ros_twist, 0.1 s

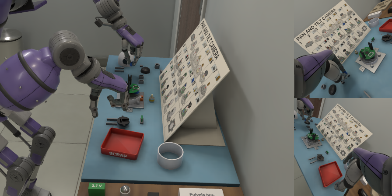R 536 -246 153, 0 -1 -100, 82 57 -1, 46, tips 15 5 124, 15 88 125, 7 44 74, -10 40 66. L 507 154 98, 0 0 -100, -98 19 0, 0, tips 15 -38 124, 16 -57 126, 6 -44 66, -10 -42 58. Base. Camera 721 -887 633, -11 83 -55, 98 17 6

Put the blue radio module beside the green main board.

right_twist: {linear: {x: 0.000, y: 0.000, z: 0.000}, angular: {x: 0.00, y: 0.00, z: 0.00}}
right_gripper: {position: 0.046}
right_thumb: {thumb_x: 0.000, thumb_y: 0.000, thumb_z: 0.000}
right_index: {index_x: 0.000, index_y: 0.000, index_z: 0.000}
right_middle: {middle_x: 0.000, middle_y: 0.000, middle_z: 0.000}
right_ring: {ring_x: 0.000, ring_y: 0.000, ring_z: 0.000}
left_twist: {linear: {x: 0.008, y: -0.185, z: 0.070}, angular: {x: -0.02, y: 0.00, z: 0.52}}
left_gripper: {position: 0.000}
left_thumb: {thumb_x: 0.000, thumb_y: 0.000, thumb_z: 0.000}
left_index: {index_x: 0.000, index_y: 0.000, index_z: 0.000}
left_middle: {middle_x: 0.000, middle_y: 0.000, middle_z: 0.000}
left_ring: {ring_x: 0.000, ring_y: 0.000, ring_z: 0.000}
cmd_vel: {linear: {x: 0.000, y: 0.000}, angular: {z: 0.00}}
